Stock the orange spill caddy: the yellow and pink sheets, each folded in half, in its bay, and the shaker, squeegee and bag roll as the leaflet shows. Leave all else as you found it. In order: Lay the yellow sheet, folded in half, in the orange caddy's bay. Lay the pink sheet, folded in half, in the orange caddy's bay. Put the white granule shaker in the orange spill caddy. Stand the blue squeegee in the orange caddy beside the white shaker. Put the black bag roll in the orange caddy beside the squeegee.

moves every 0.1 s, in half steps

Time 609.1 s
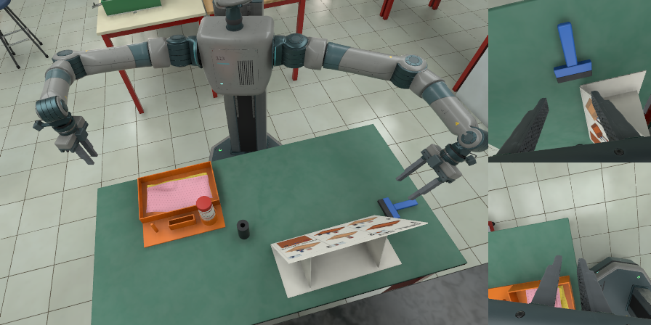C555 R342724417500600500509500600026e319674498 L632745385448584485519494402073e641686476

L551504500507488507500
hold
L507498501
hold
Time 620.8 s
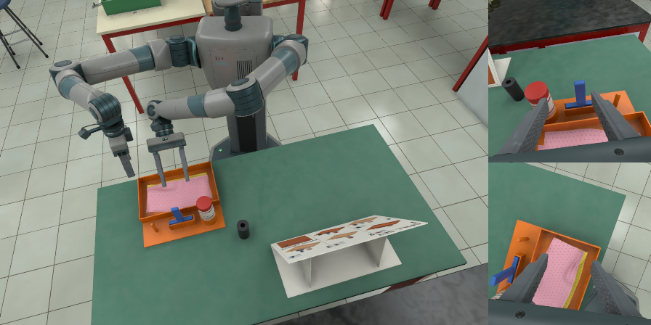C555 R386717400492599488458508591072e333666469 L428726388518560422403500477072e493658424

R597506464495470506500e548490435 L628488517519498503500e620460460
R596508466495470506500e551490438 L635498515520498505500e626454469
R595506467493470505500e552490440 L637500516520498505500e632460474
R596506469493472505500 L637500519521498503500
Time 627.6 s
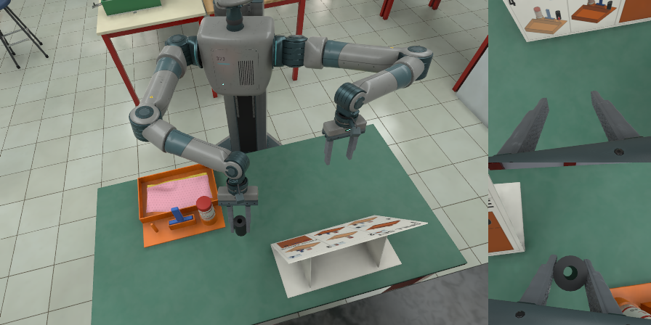C555 R481748350499591459400500502043e409679420 L572724406503599485403500476072e636669468

R425470410
R409480409
R393482430
R380482456
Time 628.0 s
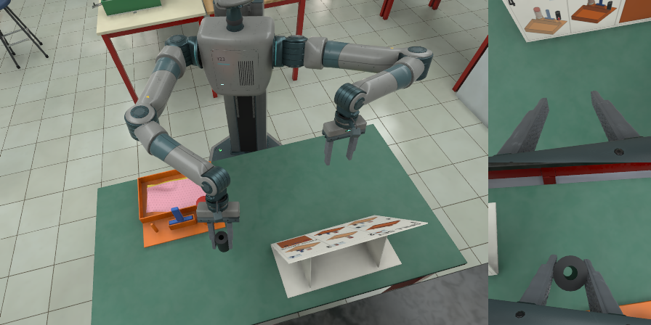C555 R465745335499592460400500502043e405678421 L572724406503599485403500476072e636669468

R373480482497500500500
R370480498
R367478506
R367480509
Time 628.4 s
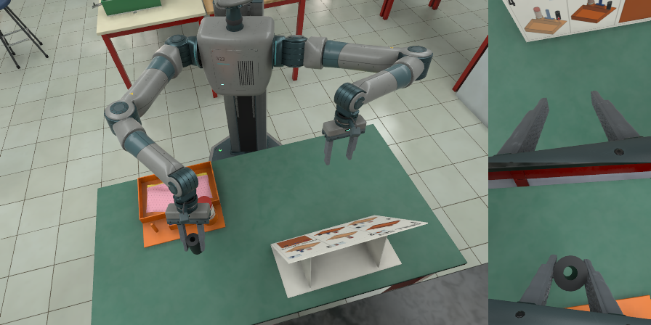C555 R442742334499591459400500502043e388677425 L572724406503599485403500476072e636669468

R367480509
R369480510
R371480520
R376480536
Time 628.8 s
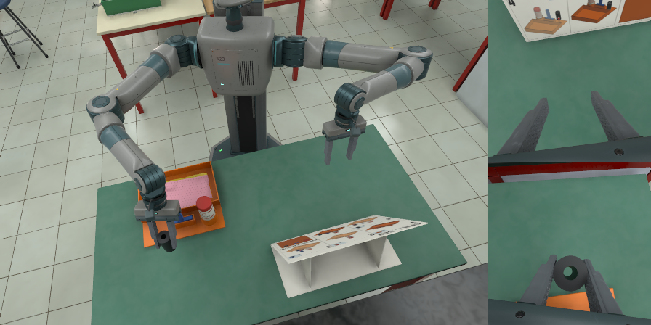C555 R419738336499591459400500502043e372676432 L572724406503599485403500476072e636669468

R390482562
R405486584
R424494601
R440504605
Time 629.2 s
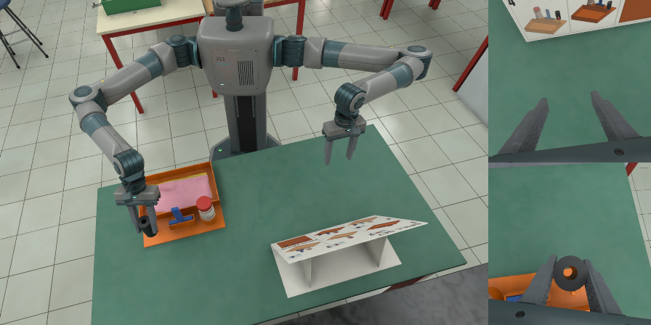C555 R403737350499591458400500502043e354675444 L572724406503599485403500476072e636669468

R463524580
R478538548
R492534520
R497518506
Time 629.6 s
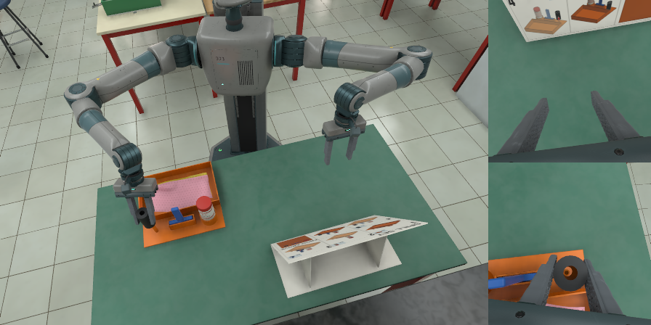C555 R399742358499591459400500502043e345678452 L572724406504599485403500476072e636669468

hold
hold
hold
R500502506
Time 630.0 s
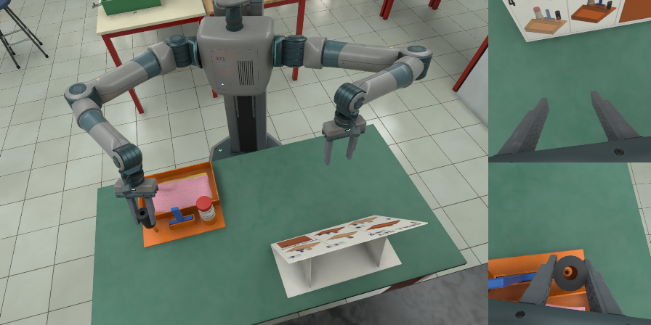C555 R399742358499591459400500502043e345678452 L572724406504599485403500476072e636669468

R500508508
R500518508
R500524506499500499500
R500530503
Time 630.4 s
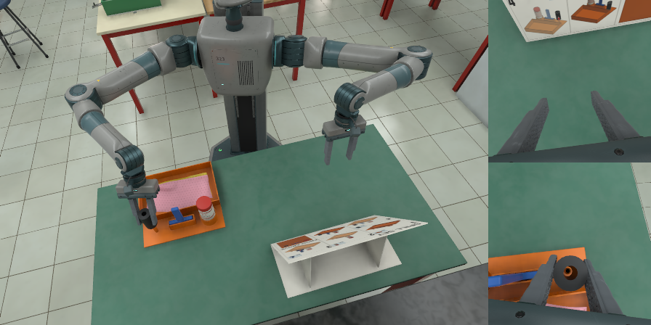C555 R399746359499591459400500502043e345679452 L572724406504599485403500476072e636669468

R499536501
R499546501
R499554501e504520496
R501556501e505522491
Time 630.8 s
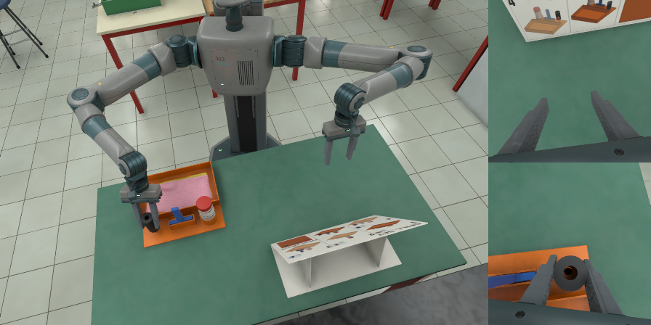C555 R399755359499591459400500502043e345683452 L572724406504599485403500476072e636669468

R500554503
R500544503
R499532501
hold
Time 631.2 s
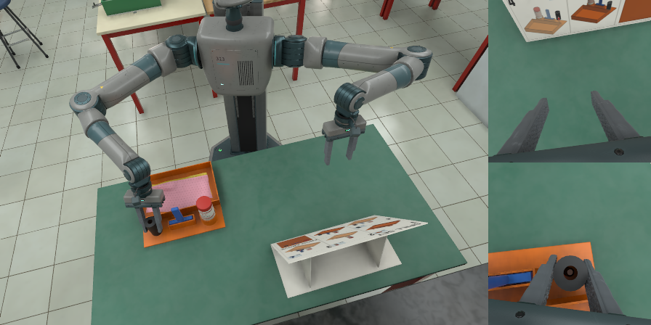C555 R399762359499591459400500502043e345687451 L572724406504599485403500476072e636669468

R500506503
hold
hold
R500502503500500500519
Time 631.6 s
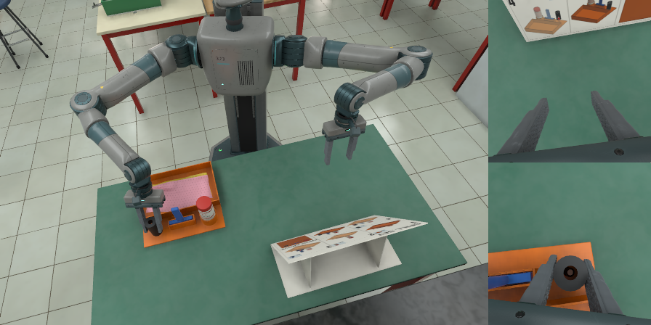C555 R399763359499591458400500502044e345687451 L572724406504599485403500476072e636669468

hold
R499500501
hold
hold
hold
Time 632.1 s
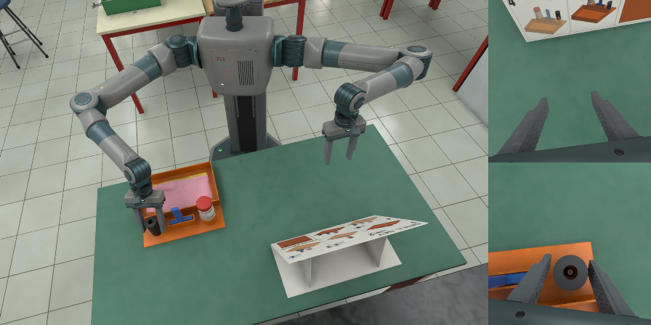C555 R399763359499591459400500502062e345687451 L572724406504599485403500476072e636669468

R500486506
R501466514
R500440524
R500418533
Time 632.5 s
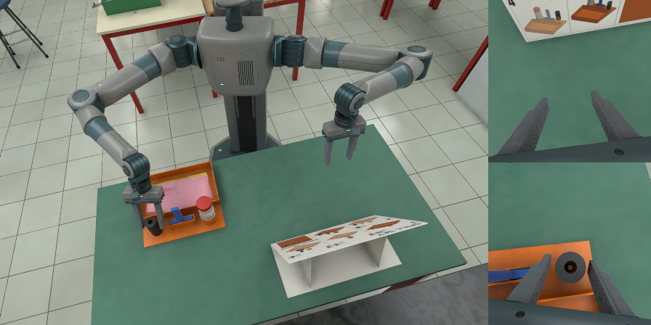C555 R399757361499591458400500502062e344685453 L572724406504599485403500476072e636669468

R499404537
R500392535
R496384531
R489376530
